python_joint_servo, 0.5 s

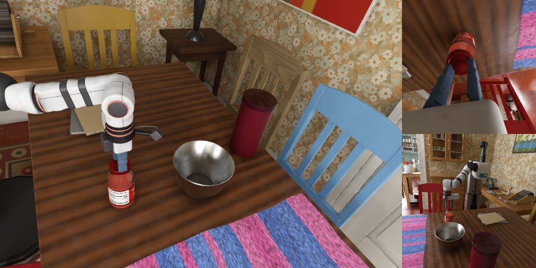R joints 33 41 63 35 -102 162, 428 -489 174, 0 1 -100, 1 -100 -1, 36. Torso joints 830. Camera 314 -978 719, 45 63 -63, 87 -47 15
arm.servo_j([0.582, 0.722, 1.108, 0.604, -1.783, 2.821])
arm.gripper.move(0.036)
torso.move(0.830)

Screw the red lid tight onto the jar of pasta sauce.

arm.servo_j([0.638, 0.684, 1.076, 0.548, -1.800, 2.099])
